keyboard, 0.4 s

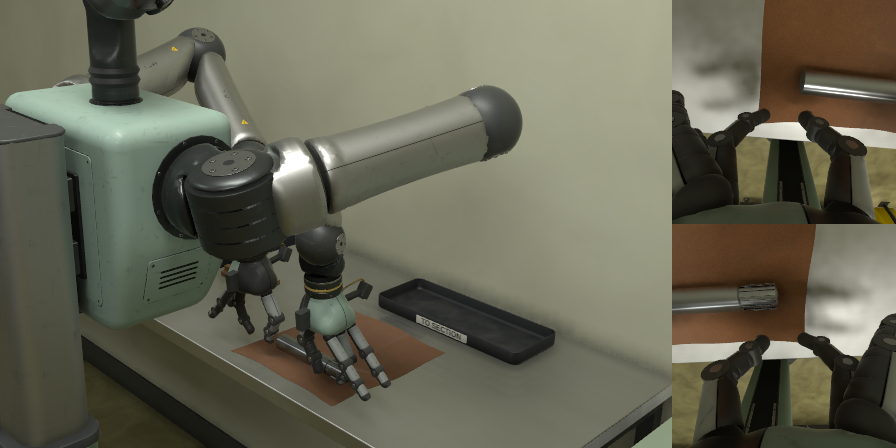R -1 713 1285, 7 100 7, 71 0 -71, 31, tips 0 -26 145, 23 102 130, 0 23 147, -23 102 130. L -127 713 1429, 8 99 7, 72 -1 -70, 32, tips 0 26 145, 23 -102 129, 0 -24 146, -23 -100 131. Base. Camera 759, 0 34 94, 100 -1 0

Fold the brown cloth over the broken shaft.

R> a8 f23 s6 e6 L> a17 f26 s13 q4
